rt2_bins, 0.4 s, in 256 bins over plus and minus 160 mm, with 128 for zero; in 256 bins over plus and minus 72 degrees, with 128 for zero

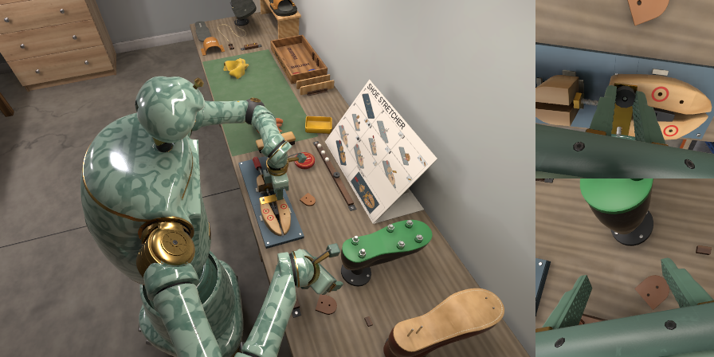R 474 -246 120, 50 29 -82, 50 -87 0, 84. L 404 88 68, 1 0 -100, 3 -100 0, 21. Base. Camera 292 -664 1015, 7 66 -75, 99 -15 -4

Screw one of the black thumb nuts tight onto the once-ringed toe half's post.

0 128 128 128 128 128 128 60 128 128 128 128 128 103 171 128 128 128
